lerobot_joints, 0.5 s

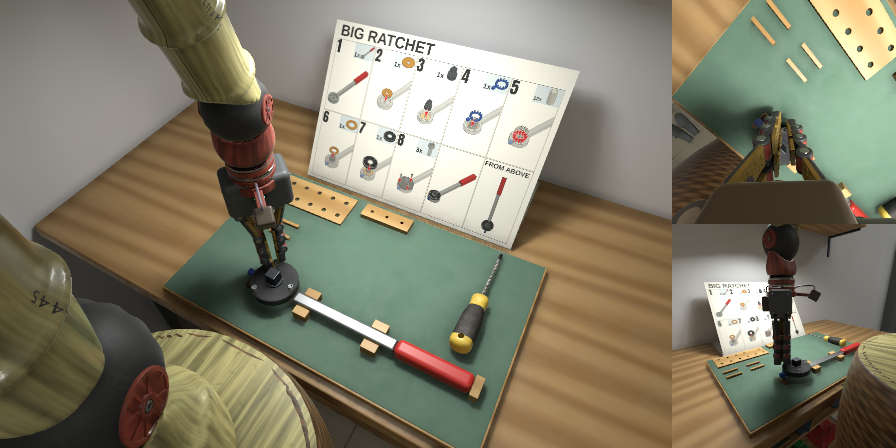R joints -16 -4 41 122 0 21 -31, 359 94 67, -1 0 -100, 74 -68 0, 8. Torso joints 258. Camera 18 -244 654, 56 35 -75, 47 -88 -6
{"j1.pos": -16.0, "j2.pos": -3.6, "j3.pos": 40.6, "j4.pos": 122.1, "j5.pos": 0.0, "j6.pos": 21.2, "j7.pos": -31.4, "grip.pos": 6, "t1.pos": 258.4}

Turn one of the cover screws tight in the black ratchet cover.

{"j1.pos": -15.3, "j2.pos": -3.6, "j3.pos": 40.5, "j4.pos": 122.0, "j5.pos": -0.3, "j6.pos": 21.2, "j7.pos": 10.1, "grip.pos": 0, "t1.pos": 258.4}
